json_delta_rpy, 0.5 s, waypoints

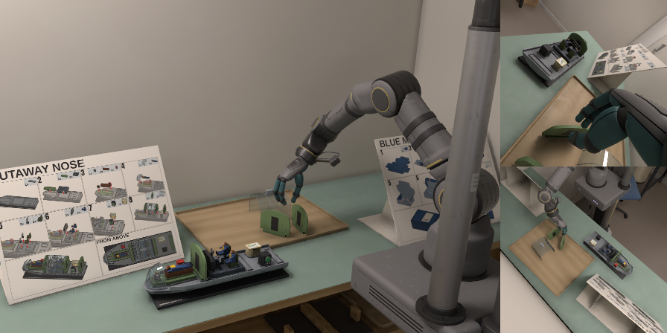R 513 150 112, 0 1 -100, 4 100 1, 16, tips 12 25 104, 17 54 105, 3 54 105. Base. Camera -670 864 710, 84 -42 -34, -44 -90 2

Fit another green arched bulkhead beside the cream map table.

{"arm": {"position": {"x": 20.1, "y": -48.4, "z": -13.9}, "rotation": {"roll": -0.8, "pitch": 0.2, "yaw": -1.0}, "thumb": {"thumb_x": 0.0, "thumb_y": -0.8, "thumb_z": 0.0}, "index": {"index_x": -0.1, "index_y": -0.1, "index_z": 0.0}, "middle": {"middle_x": 0.0, "middle_y": -0.4, "middle_z": 0.0}}, "base": {"forward": 0.0, "left": 0.1, "turn_left": 0.0}}
